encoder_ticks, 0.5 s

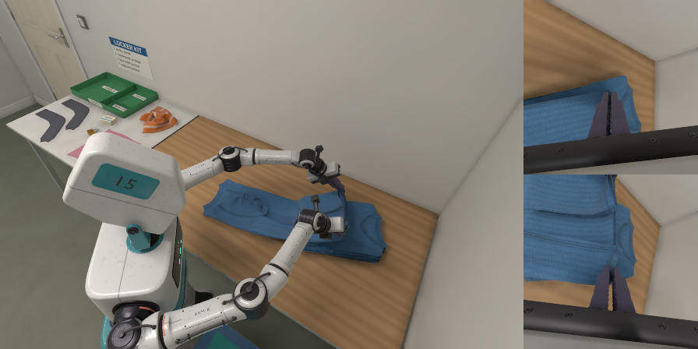R joints 98 -6 -93 44 -104 56 -15, 719 97 178, 62 26 -74, 77 -39 50, 7. L joints 94 30 -87 47 -106 57 92, 791 318 178, 67 2 -74, 71 -32 63, 3. Torso joints 289. Base. Camera 325 -515 1129, 10 70 -70, 99 -13 2
3159,1979,989,2552,869,2686,1873,7,3123,2389,1059,2580,846,2696,3099,3,289,0,0,2048

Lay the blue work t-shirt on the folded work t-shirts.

3159,1980,989,2553,868,2686,1874,8,3123,2390,1059,2581,845,2695,3101,1,289,21,0,2048
